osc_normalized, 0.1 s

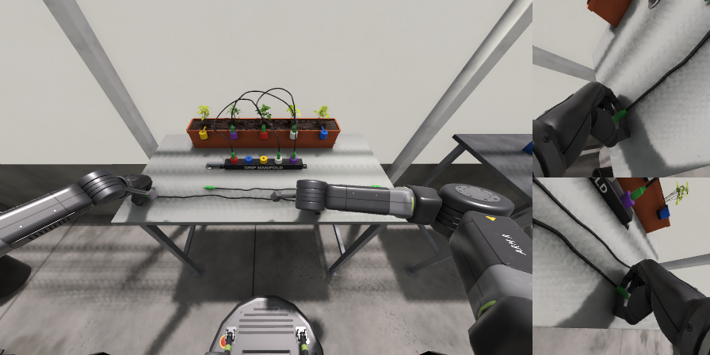R 442 -185 -2, -8 -35 -93, 97 -25 0, 6, tips 17 30 106, 18 59 107, 6 43 74, -10 40 66, -21 39 59. L 479 440 -2, 1 28 -96, -100 1 -1, 5, tips 17 -30 107, 18 -57 108, 6 -43 74, -10 -40 66, -22 -39 60. Base. Head 0 45. Camera 104 1 532, 66 0 -75, 0 -100 0

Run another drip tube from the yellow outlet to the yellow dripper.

[0.000, 0.000, 0.000, 0.000, 0.000, 0.000, 0.99, 0.003, 0.008, 0.000, 0.003, -0.006, 0.001, 0.000, 0.000, 0.000, 0.000, 0.000, 0.000, 0.000, 0.000, 0.000, 0.000, 0.000, 0.000, 0.000, 0.000, 0.000, 1.00, 0.003, -0.013, -0.009, 0.004, 0.007, -0.009, 0.000, 0.000, 0.000, 0.000, 0.000, 0.000, 0.000, 0.000, 0.000, 0.000, 0.000, 0.000, 0.000, 0.000]
